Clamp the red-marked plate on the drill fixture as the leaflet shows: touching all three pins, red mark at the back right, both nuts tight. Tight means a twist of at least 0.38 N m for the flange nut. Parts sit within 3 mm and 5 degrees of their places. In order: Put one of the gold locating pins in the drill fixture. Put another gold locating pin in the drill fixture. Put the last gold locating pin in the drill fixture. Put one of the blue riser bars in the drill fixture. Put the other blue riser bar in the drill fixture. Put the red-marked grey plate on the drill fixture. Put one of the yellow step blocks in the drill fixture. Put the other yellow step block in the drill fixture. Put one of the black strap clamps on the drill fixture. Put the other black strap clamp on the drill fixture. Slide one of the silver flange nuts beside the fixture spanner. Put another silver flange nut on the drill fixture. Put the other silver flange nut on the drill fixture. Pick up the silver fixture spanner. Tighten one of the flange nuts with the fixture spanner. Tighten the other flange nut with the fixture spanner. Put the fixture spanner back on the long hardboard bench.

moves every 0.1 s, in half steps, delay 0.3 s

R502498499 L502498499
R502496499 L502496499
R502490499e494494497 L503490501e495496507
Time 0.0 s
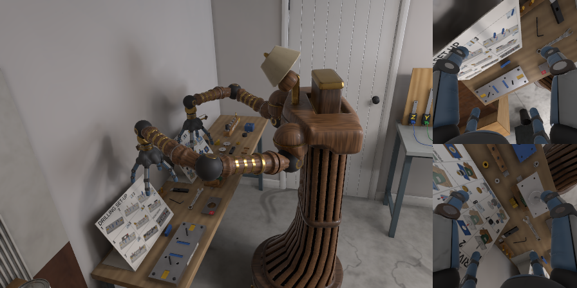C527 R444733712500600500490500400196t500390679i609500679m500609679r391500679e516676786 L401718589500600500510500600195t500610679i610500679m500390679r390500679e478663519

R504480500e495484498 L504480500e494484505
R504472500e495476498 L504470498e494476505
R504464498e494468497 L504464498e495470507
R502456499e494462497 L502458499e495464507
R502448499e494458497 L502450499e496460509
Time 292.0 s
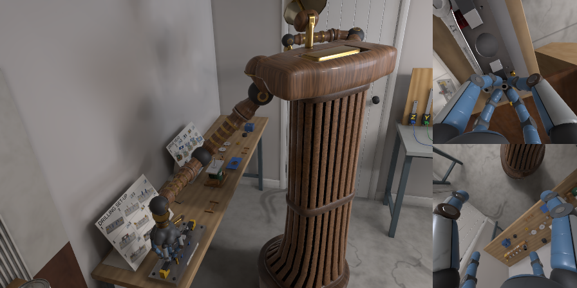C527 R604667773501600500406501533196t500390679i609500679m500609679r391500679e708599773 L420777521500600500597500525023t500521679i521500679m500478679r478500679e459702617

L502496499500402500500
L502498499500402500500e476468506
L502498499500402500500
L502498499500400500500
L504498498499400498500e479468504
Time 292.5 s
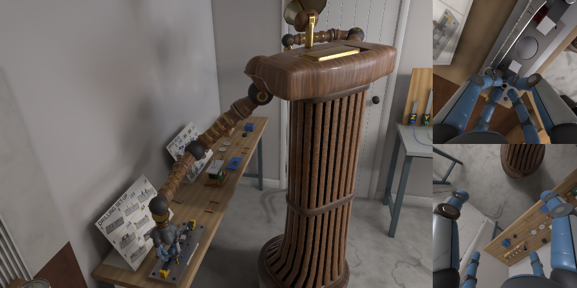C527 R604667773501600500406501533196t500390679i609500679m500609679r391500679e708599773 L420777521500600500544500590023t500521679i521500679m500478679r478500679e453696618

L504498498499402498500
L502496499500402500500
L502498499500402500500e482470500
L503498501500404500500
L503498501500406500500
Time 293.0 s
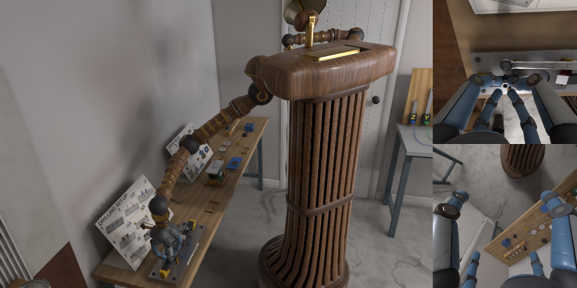C527 R604667773501600500406501533196t500390679i609500679m500609679r391500679e708599773 L420777521500600500443500582023t500521679i521500679m500478679r478500679e446686618

L502498499500406500500e487472500
L502496499500406500500
L502498499499406498500
L504498498499406498500e488476499
L502498499500406500500
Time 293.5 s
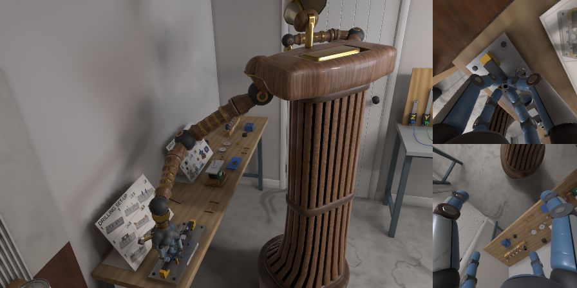C527 R604667773501600500406501533196t500390679i609500679m500609679r391500679e708599773 L420777521500600501401500512023t500521679i521500679m500478679r478500679e443679618

L500496500500406500500
L504498500500406500500e490476498
L503498501500434500500
L502498499500474500500
hold
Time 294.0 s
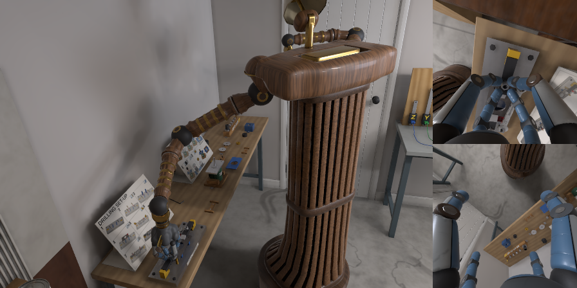C527 R604667773501600500406501533196t500390679i609500679m500609679r391500679e708599773 L420777521500600500430500428023t500521679i521500679m500478679r478500679e440673617

hold
L504500498t500496500i496500500m500504500r504500500
L504502498t500495500i495500500m500505500r505500500
Lm500505500r505500500
L502500499500508500500t500496498i493500497m500507497r507500497
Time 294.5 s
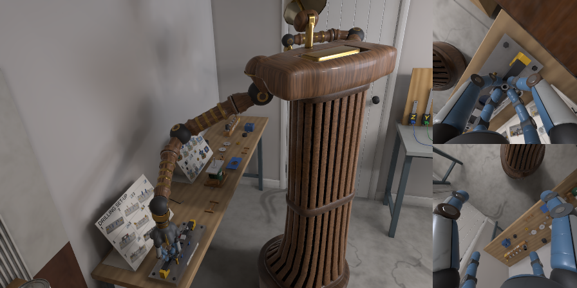C527 R604667773501600500406501533196t500390679i609500679m500609679r391500679e708599773 L420777521499600500455500411023t500521679i521500679m500478679r478500679e439670616

L502500499500540500500t500492495i488500493m500513493r512500493
L504500498500576500500m500513492e506516503
L504498498500592500500r512499493
L504498498500594500500t500492495i488501493m500514492r514499492
L504500500500594500500t500490494i486501492m500515491r517498490e510524506
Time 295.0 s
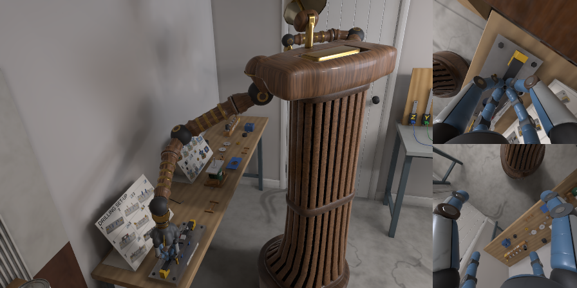C527 R604667773501600500406501533196t500390679i609500679m500609679r391500679e708599773 L420778521500600500430500429013t500516678i515500678m500484678r483501678e440673616

L504500500500596500500t500489494i486501492m500515491
L504500498501598502500t500488493i485501491m499516491r519497489
L504504500501598502500t500494497i494502496m499506497r510497494e513526504
L504506498500596500500i491500495m500509495r510499494
L504506498500596500500t500495497i489500493m500510494r511499493
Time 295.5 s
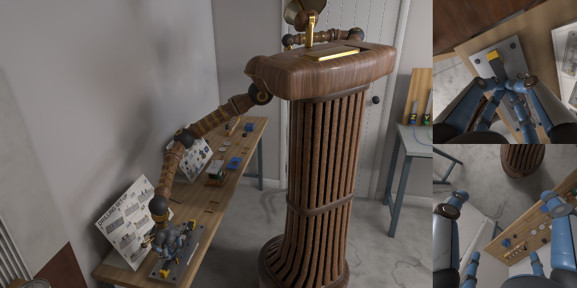C527 R604667773501600500406501533196t500390679i609500679m500609679r391500679e708599773 L420777521500600500401500514003t500511675i512500676m500489675r487501676e443680618

L504506498500598500500i488500493r513499493e515530503
L504506500500598500500t500494496i488500492m500511493r513499492
L504506500500598500500
L505506497502598499500e520530499
L505506497502598499500
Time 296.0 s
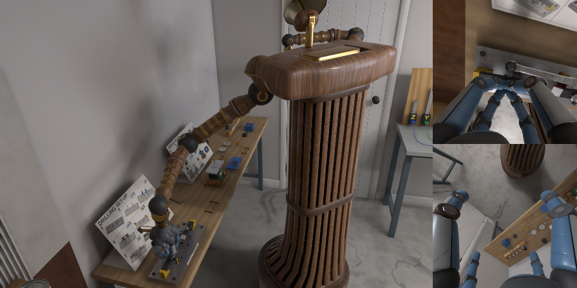C527 R604667773501600500406501533196t500390679i609500679m500609679r391500679e708599773 L420777521500600500454500589003t500511675i512500676m500489675r487502676e447687619

L506506499500598500500t500493496i486500491m500513492r515498491
L506506499500596500500e525532501
L506506499500596500500
L505506497500598500500
L505506497502598499500i485500491e524530494
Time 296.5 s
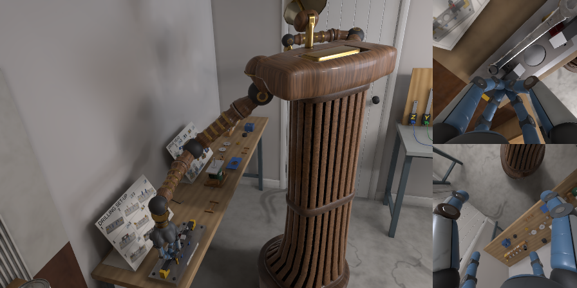C527 R604667773501600500406501533196t500390679i609500679m500609679r391500679e708599773 L419777521500600499545500589002t500511675i512500676m500489675r487502676e453696619

L507506496502600499500
L507506496500602500500
L507506496500602500500m500512492r514499491e530530493
L507506496500602500500i486501492e529528492
L507506496500602500500t500495497r513499492e533530490
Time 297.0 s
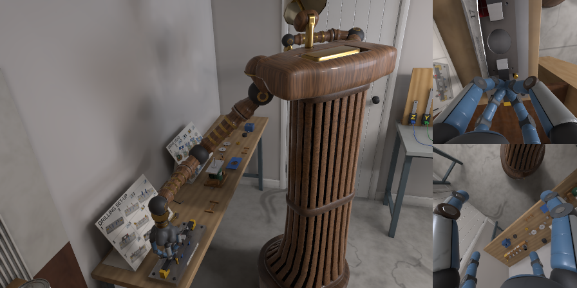C527 R604667773501600500406501533196t500390679i609500679m500609679r391500679e708599773 L419777521500600500597500523001t500510675i513499676m500489675r487501676e458702617

L507506496500602500500m501511493e532530488
L507506496500602500500e531526486
L506506495500602500500e531524486
L504506495500602500500e530524484
L504506495501602502500
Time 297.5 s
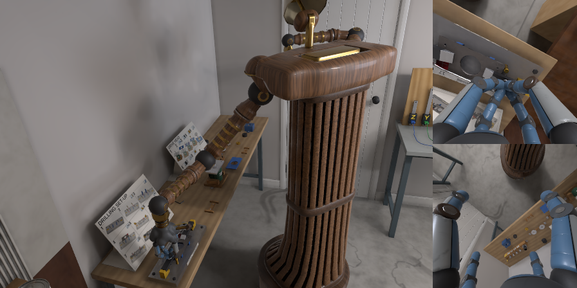C527 R604667773501600500406501533196t500390679i609500679m500609679r391500679e708599773 L419777522500600500565500424001t500510675i512499676m499489675r487501676e468711613

L504506495501578502500i487501492
L504506495498536501500
hold
Lm501511493
hold
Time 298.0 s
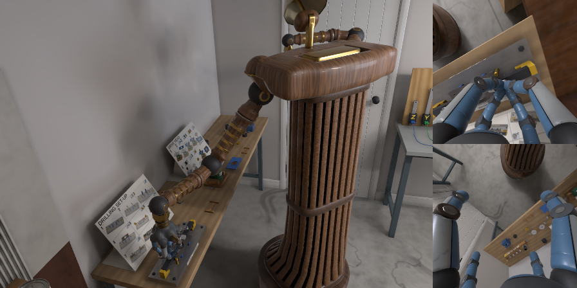C527 R604667773500600500406500533196t500390679i609500679m500609679r391500679e708599773 L420777522500600500495500400001t500510674i512499676m499489675r487501676e474715609

Lt500497498i489501493m501509494r511499493
L504504495t500503501i497501498m501502499r503499498
L504502495500492500500t500509504i506501502m501493503r495499502
L504502495500480500500t500511504i509501503m501490504r492499503
L503500496500456500500m501489504r492500503
L504502498500422500500m501489504r493500502e477484516
L502500499500400500500r497500501
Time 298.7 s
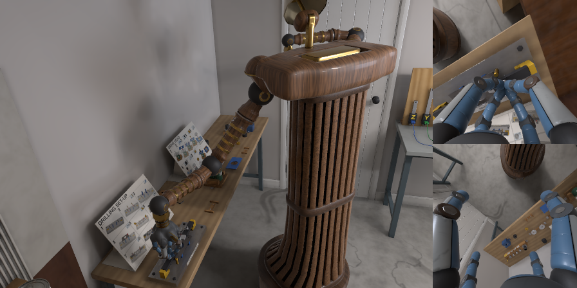C527 R604667773500600500406500533196t500390679i609500679m500609679r391500679e708599773 L420777521500600500498500400009t500516677i514500676m499487676r486500676e474716609

L500496500500396500500m500499500r499500500
L503496501500396500500m500502499e471476517
L502496499500398500500r501500500
L502498499499398498500m500502500
L504500498499396498500e467472515
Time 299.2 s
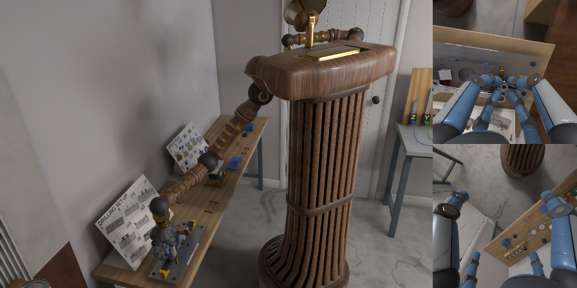C527 R604667773501600500406501533196t500390679i609500679m500609679r391500679e708599773 L420777521499600500572500430025t500521679i521500679m500477679r478500679e467710614

L502498499500396500500
L500496500500398500500
L502496499500400500500e472468510
L502498499500402500500
L502498499500402500500
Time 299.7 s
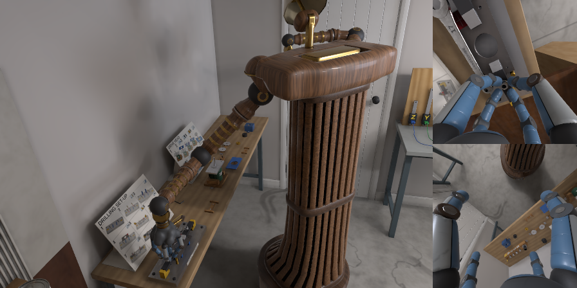C527 R604667773501600500406501533196t500390679i609500679m500609679r391500679e708599773 L420778521500600500597500523023t500522679i521500679m500479679r479500679e459703617

L504498498502402499500e475468504
L504498498502402499500
L502498499499402498500
L502498499499402498500e477468507
L503498501500402500500
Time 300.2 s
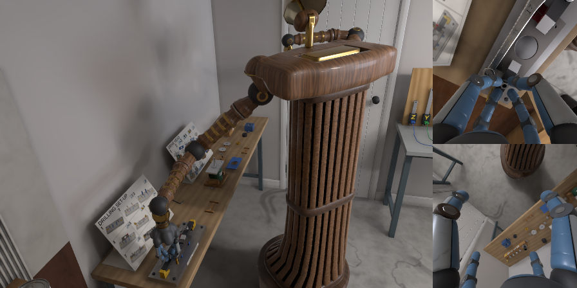C527 R604667773501600500406501533196t500390679i609500679m500609679r391500679e708599773 L420777521500600500536500593023t500522679i521500679m500479679r479500679e452694618

L502496499500402500500
L502496499500402500500e482468500
L502498499500402500500
L504498498499402498500
L504498498499404498500e484472499
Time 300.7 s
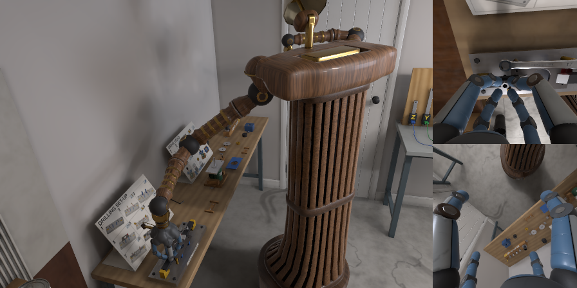C527 R604667773501600500406501533196t500390679i609500679m500609679r391500679e708599773 L420777521500600501453500588023t500522679i521500679m500479679r479500679e447687619

L502498499500406500500
L501498502500406500500
L503498501500406500500e488474499
L502496499500406500500
L504498498499406498500
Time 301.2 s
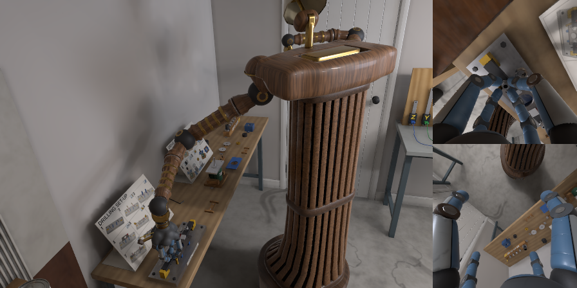C527 R604667773501600500406501533196t500390679i609500679m500609679r391500679e708599773 L420778521500600501400500504023t500522679i521500679m500479679r479500679e442678618

L502500499500406500500e490478498
L502498499500406500500
L502496499500430500500
hold
L502498499500496500500
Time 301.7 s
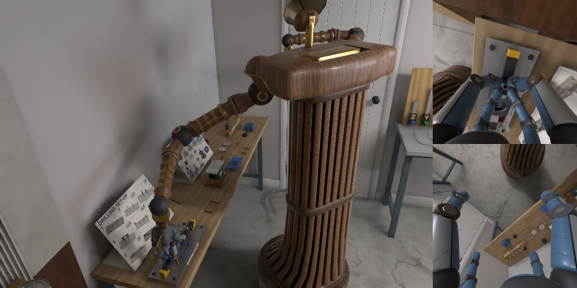C527 R604667773501600500406501533196t500390679i609500679m500609679r391500679e708599773 L420778521499600500436500423023t500522679i521500679m500479679r479500679e439671616

L503498501500500500500
Lm500501500
L502500499t500496500i495500500m500505500r505500500
L502502499
Lt500495500
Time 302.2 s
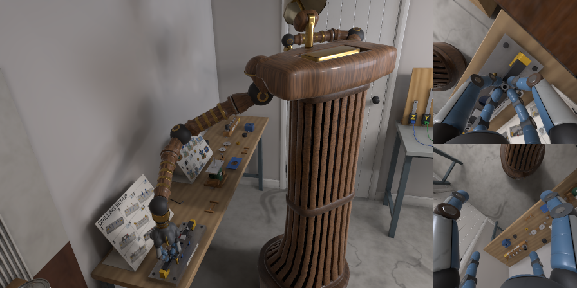C527 R604667773501600500406501533196t500390679i609500679m500609679r391500679e708599773 L420777521500600500455500411023t500522679i521500679m500479679r479500679e439671616

Lt500498499i497500498m500505497r504500498
L504500498500526500500t500495496i491500494m500511493r510500494e501502502
L504500498500564500500t500494495i490500493m500513492r512500492
L504500498500586500500t500494496i493500496m500510494r510499494
L504500498500594500500i494501497m501511494e508520507
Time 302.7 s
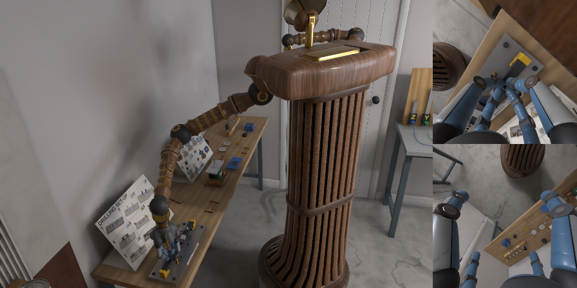C527 R604667773501600500406501533196t500390679i609500679m500609679r391500679e708599773 L420778521500600500454500411016t500517679i517500679m500482679r482500679e439671616

L504500498500596500500t500499500i501501501m501505498r504498498
L504504498500596500500i500501500m500502499r501499499
L502504499500596500500i499500500m500502499r503499499e512526505
L502506499501598502500t500499499i497500498m500503498r504499498
L504504498501600502500t500500501i499500500m501501500r502498500
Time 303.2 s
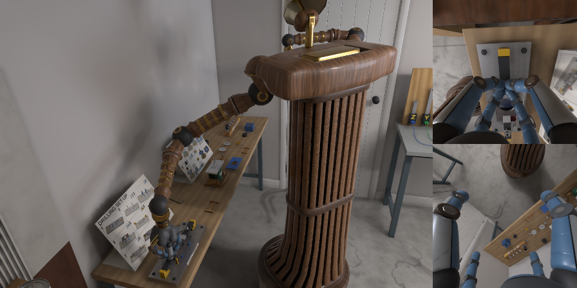C527 R604667773501600500406501533196t500390679i609500679m500609679r391500679e708599773 L420777521500600500405500469006t500514676i512500675m500488675r487501676e441676617

L504506498500598500500t500499500i498500499m501502499r503498499e513528504
L504506498500598500500m501503498r504498498
L504506498500598500500i498500500m500502500r502498500
L504506500500598500500r503498499e519530506
L504506500500598500500t500499499i497500499m500503499r504498498
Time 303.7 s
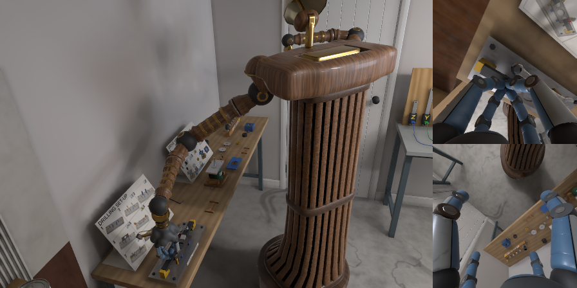C527 R604667773501600500406501533196t500390679i609500679m500609679r391500679e708599773 L420777521500600500425500566006t500514677i512500675m500488676r487502676e446685619

L504506500502598499500t500498499i495500498m500505498r505498498
L504506500502600499500t500497499i494500497m500506497r506499497
L504506500502600499500t500497498i493500496m500507496r507499496e521530498
L504508500502598499500t500496498i492500495m500508495r508499495
L506508499500598500500i491501495m500509495r509499495
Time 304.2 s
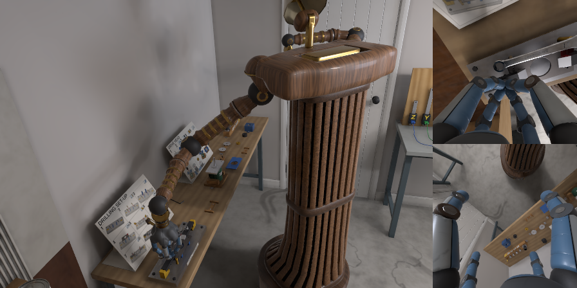C527 R604667773501600500406501533196t500390679i609500679m500609679r391500679e708599773 L420777521501600499510500599005t500514676i513500676m500489676r488501676e451693619

L506506499500598500500t500495497i490501494m500509494r510499494e526532498
L506506499502600499500i488501493m500510493r511499493
L506506499502602499500t500494497i487501493m500511493r512499493
L506506499500602500500m501512493
L506506499500602500500t500494497i486501492r514499492e529530492
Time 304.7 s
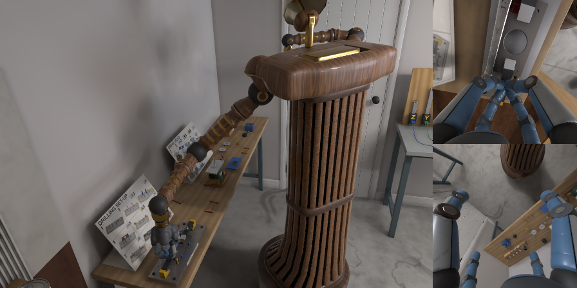C527 R604667773501600500406501533196t500390679i609500679m500609679r391500679e708599773 L419777521500600499587500549002t500512675i513499676m499490675r488501676e458701617

L508506498500602500500t500495497i487501492r513499492
L507506496500604500500t500496497i488501493m501511493r512499493
L507506496500604500500t500497498i489501494m501510494r511499494e529526487
L507506496500602500500m501509494r510499494e528524488
L505506497500602500500e530524484
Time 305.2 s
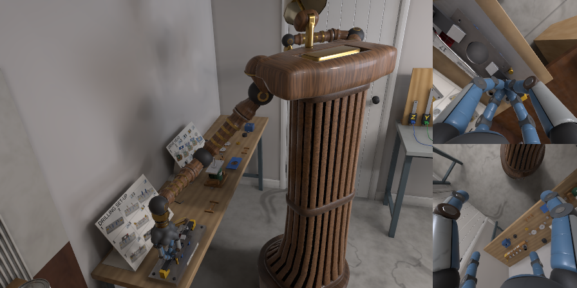C527 R604667773501600500406501533196t500390679i609500679m500609679r391500679e708599773 L419777521500600499593500463002t500511675i513499676m499490676r488501676e464708615

L505506497500604500500
L505506497500594500500m501510494
L504506495500554500500r511499494
hold
hold
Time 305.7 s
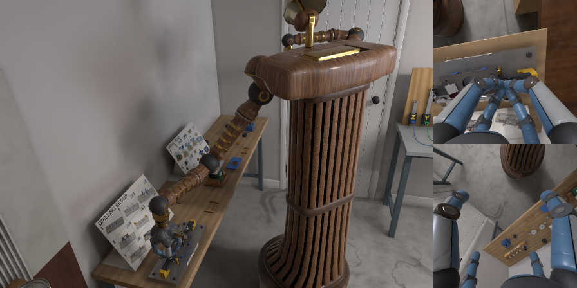C527 R604667773501600500406501533196t500390679i609500679m500609679r391500679e708599773 L420777522500600500510500400002t500511675i513498676m499489676r488501676e474715609

hold
L504506495500500500500
hold
hold
L501500497500500500500
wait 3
